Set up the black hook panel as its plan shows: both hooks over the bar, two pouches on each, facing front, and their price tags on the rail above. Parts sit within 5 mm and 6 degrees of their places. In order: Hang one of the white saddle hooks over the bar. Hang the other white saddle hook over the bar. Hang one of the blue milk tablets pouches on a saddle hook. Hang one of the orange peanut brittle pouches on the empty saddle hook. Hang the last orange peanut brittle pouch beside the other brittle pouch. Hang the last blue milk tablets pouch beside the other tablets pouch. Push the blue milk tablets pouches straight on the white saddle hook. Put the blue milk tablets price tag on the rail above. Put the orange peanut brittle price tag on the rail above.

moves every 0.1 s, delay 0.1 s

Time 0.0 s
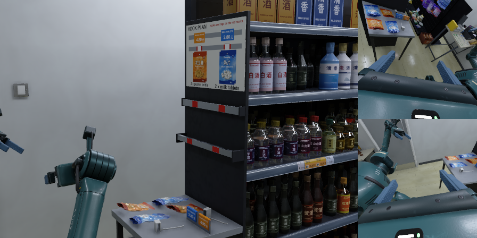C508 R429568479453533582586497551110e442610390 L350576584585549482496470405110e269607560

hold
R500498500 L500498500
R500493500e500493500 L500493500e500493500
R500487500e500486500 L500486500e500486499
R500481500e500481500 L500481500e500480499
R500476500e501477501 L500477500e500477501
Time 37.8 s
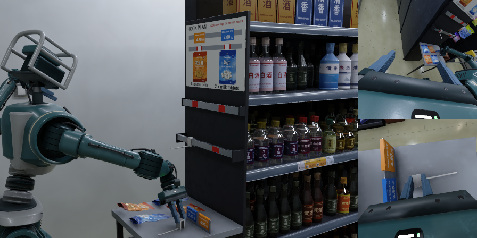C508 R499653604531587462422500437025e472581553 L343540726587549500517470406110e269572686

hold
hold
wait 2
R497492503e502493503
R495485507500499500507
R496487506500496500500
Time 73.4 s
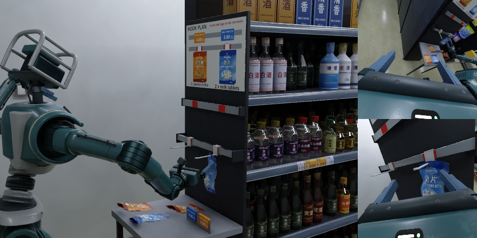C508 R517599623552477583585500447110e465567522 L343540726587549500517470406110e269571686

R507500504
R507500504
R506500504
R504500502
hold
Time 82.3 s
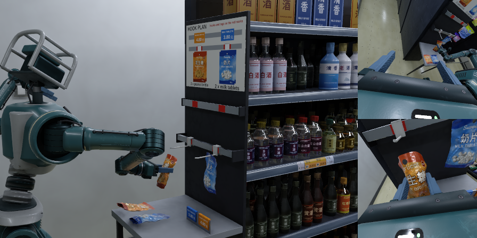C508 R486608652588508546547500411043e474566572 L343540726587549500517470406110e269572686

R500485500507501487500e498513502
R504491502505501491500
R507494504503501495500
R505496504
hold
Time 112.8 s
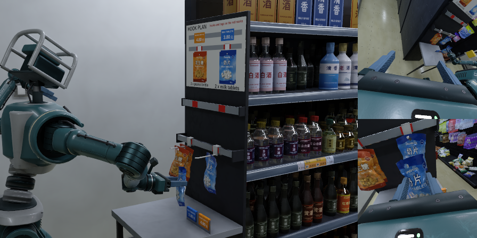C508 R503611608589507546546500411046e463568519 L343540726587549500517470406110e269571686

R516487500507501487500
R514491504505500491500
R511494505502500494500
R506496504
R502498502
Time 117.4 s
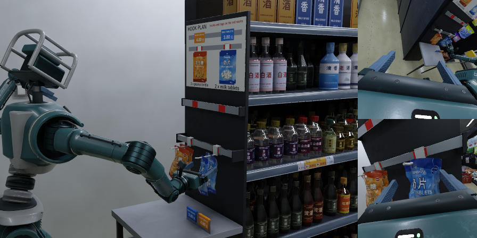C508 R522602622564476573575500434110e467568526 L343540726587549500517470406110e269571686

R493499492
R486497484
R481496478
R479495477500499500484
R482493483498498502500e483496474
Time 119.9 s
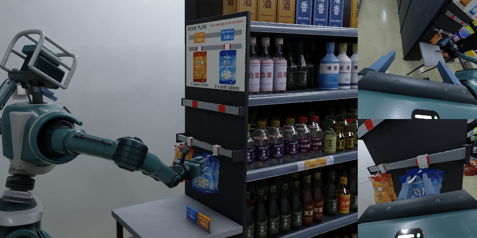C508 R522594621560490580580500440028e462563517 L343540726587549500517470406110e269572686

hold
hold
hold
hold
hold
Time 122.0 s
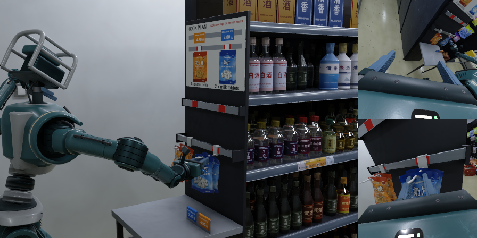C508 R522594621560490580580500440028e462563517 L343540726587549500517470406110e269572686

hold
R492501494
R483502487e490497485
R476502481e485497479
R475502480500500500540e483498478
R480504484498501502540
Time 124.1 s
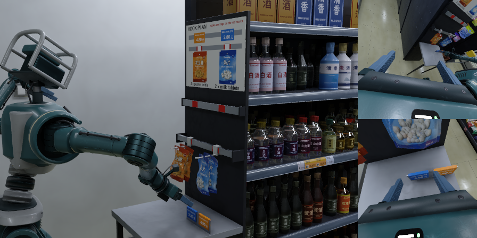C508 R504638615563566541553501415080e469562528 L343540726587549500517470406110e269571686

R506512504496502504500
R507510504498502503500
R504506503
R501502501
hold
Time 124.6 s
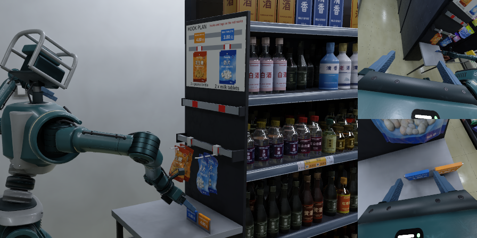C508 R506643616561571536551500414080e471562533 L343540726587549500517470406110e269571686

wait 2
R504504503
R508508506499499500500
R508508506
R507507504
hold
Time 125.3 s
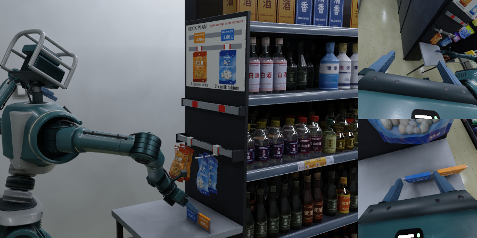C508 R509646618560571536552500414080e472564537 L343540726587549500517470406110e269571686

R501501501
R500500500
R500500500500500500485
hold
hold
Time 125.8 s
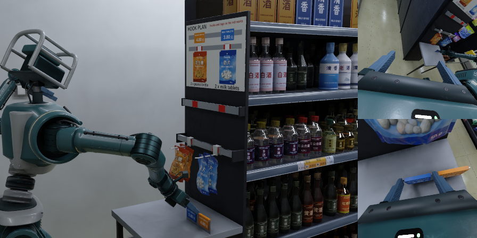C508 R510646619560571536552500415070e472564537 L343540726587549500517470406110e269571686

hold
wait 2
R500491500
R500481500
R499478500
R497479500
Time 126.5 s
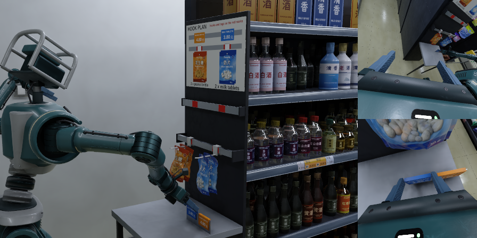C508 R510641619560571536552500415069e471560535 L343540726587549500517470406110e269571686

R495480499
R492479499
R487471499e496484491
R483461498e494479488
R483455497e492478486
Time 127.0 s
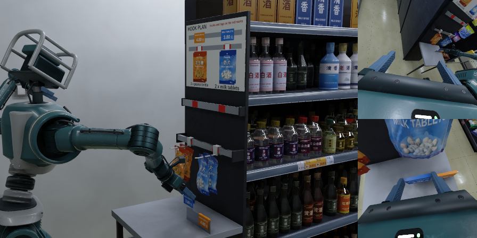C508 R505627618560571536552500414069e469552530 L343540726587549500517470406110e269571686

R486453496e491479486
R490455496e490481486
R494459497e491484488
R498470498e493488491
R501478499
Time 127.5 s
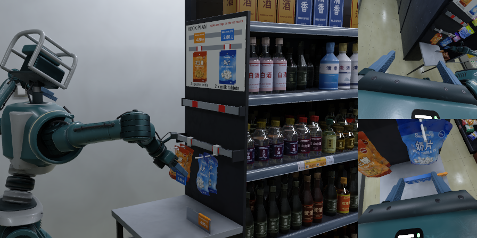C508 R499603616561571536552500414069e464543523 L343540726587549500517470406110e269572686

R503477499
R505469498
R510460498501500500500
R516455499
R520454502
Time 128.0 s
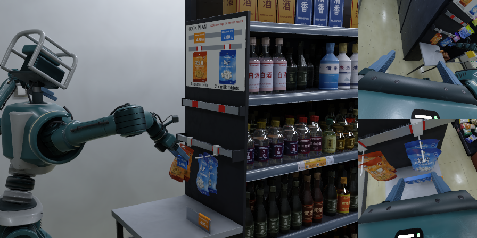C508 R503585615561571536552500414069e461538520 L343540726587549500517470406110e269572686

R523454504e498482507
R526456505e499481511
R527457507
R528458509
R529458511
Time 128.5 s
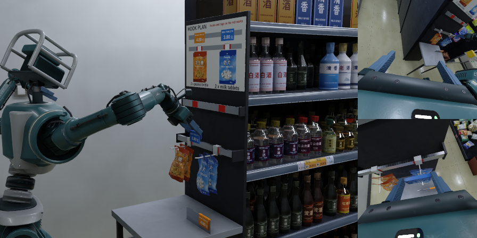C508 R517561618560571536551500414069e461529527 L343540726587549500517470406110e269572686

R529460513
R528461515
R527462516e502484533
R524465515e501485534
R519472513e500490529
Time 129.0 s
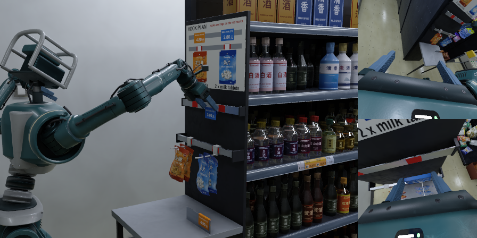C508 R532539626560571536551500414069e463520545 L343540726587549500517470406110e269571686

R514482510
R512491508
R510497506
R506500504
hold
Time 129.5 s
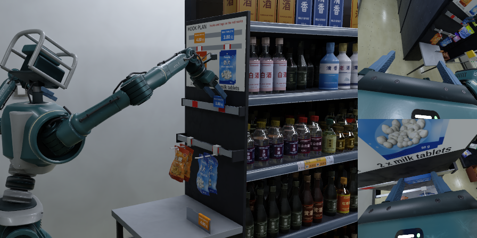C508 R539532631561571536551500414069e464519554 L343540726587549500517470406110e269571686

hold
hold
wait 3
R503500500500500501500
R506500501499501501500
R506502503
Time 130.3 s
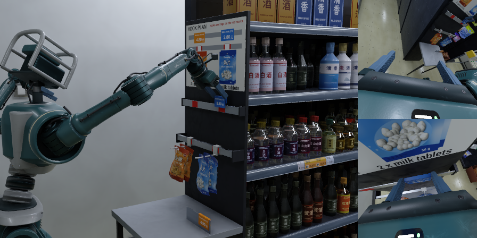C508 R540532631560571536551500414069e464520556 L343540726587549500517470406110e269571686

R504504502499500500500
R502506501
R501507500
R501509500
R500509500
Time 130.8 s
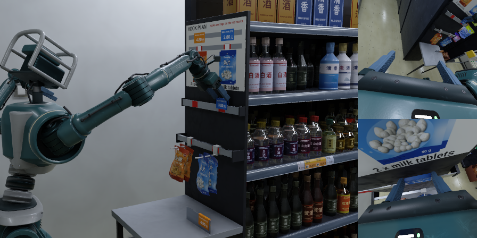C508 R542535632560572535551499414069e465521556 L343540726587549500517470406110e269571686

R499509499
R499509499
R500507499
R500504500
R500502500
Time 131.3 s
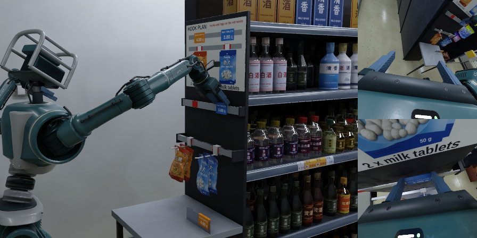C508 R541539631560572535551499414069e466522554 L343540726587549500517470406110e269572686

hold
hold
hold
R500500500500500500511
hold
hold
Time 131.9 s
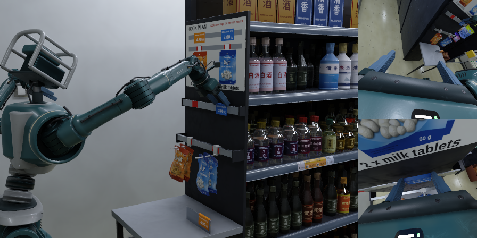C508 R541539631560572535551499414074e466523554 L343540726587549500517470406110e269571686

hold
hold
hold
R494494497
R488489494
R486493492e495493487
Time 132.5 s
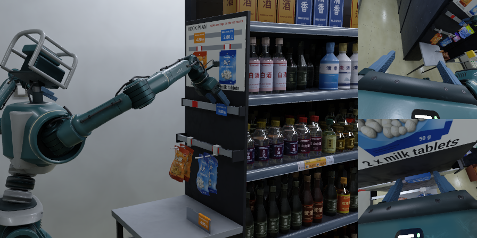C508 R539537630561572535551499414080e465522552 L343540726587549500517470406110e269571686

R487503492
R486515490
R482526487
R478534485
R476539484e496513467
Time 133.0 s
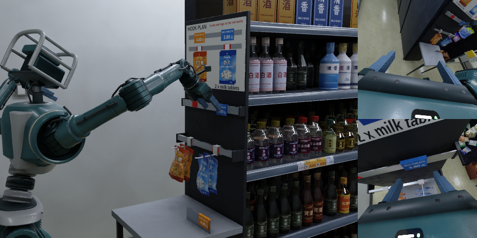C508 R529547624561571535551499414080e463524538 L343540726587549500517470406110e269571686

R476543484e495514469
R477544484e496516472
R478545485e497518475
R479545485e497519478
R481546486500500500500e497520480
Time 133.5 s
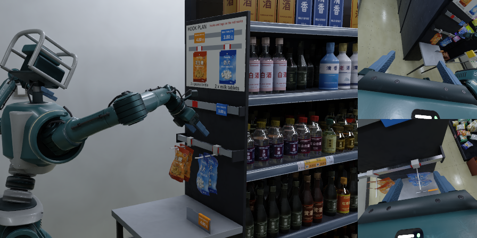C508 R517571615561571535551499414080e461533523 L343540726587549500517470406110e269571686

R483546487e497519483
R488542489e498517488
R493536491e499515491
R497527493e500511495
R499521495e500507496
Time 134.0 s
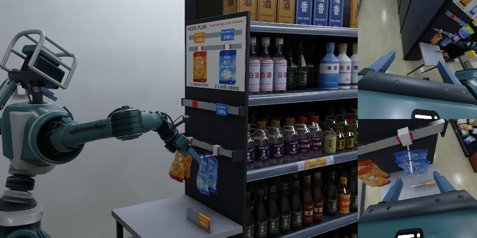C508 R511593609561571535551499414080e460542517 L343540726587549500517470406110e269571686

R501525495
R503533492
R506541489e501523495
R507547487501500500500e500524494
R507550486
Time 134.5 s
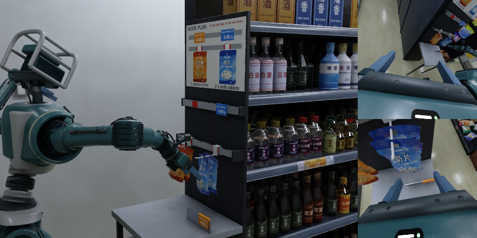C508 R513613604560571536551500414080e461551515 L343540726587549500517470406110e269572686

R507549486500500499500
R506546486
R504542487
R503532490
R502522494
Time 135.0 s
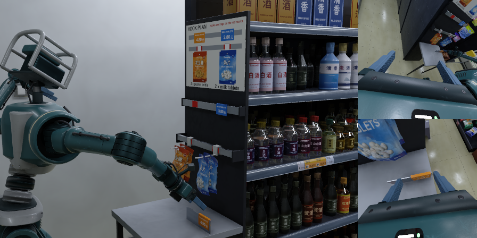C508 R516636598560571536551500414080e461560515 L343540726587549500517470406110e269572686

R504516498
R506512501
R504506502
hold
R500500500
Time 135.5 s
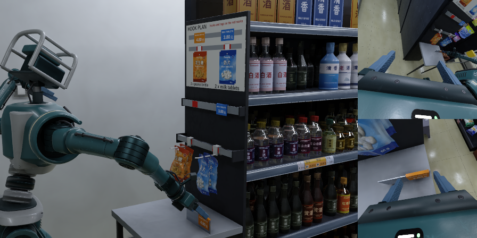C508 R517642598561571536552500414080e463562517 L343540726587549500517470406110e269572686

hold
hold
R505506503
R509511506
R509512507501500500500
R507509505
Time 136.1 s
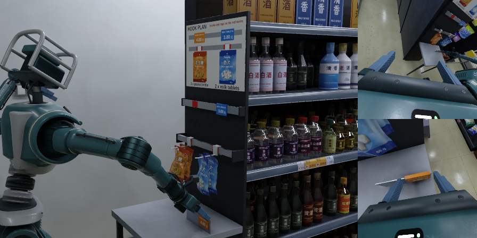C508 R520646600561571536551500414080e465564521 L343540726587549500517470406110e269572686

R504505502
hold
R501501500500500500484
hold
hold
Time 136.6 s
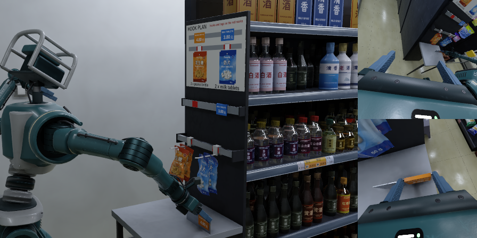C508 R521647600561571536551500414070e465565522 L343540726587549500517470406110e269572686

hold
hold
R500501501
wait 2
R500491501
R500482501
R499477501
R498478502
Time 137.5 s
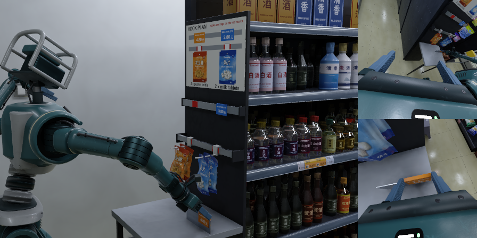C508 R521641600561571537551500414069e465562520 L343540726587549500517470406110e269572686

R495480503
R491479505
R486471510
R482463514
R479459516
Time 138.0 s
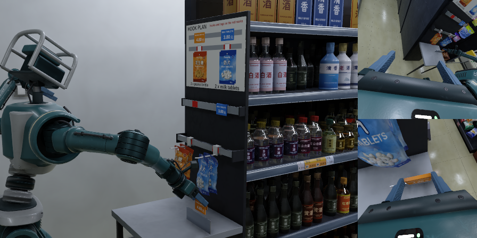C508 R516627604561570537551500414069e463556518 L343540726587549500517470406110e269572686

R479457517
R480456519
R481456520
R483455521
R486456522
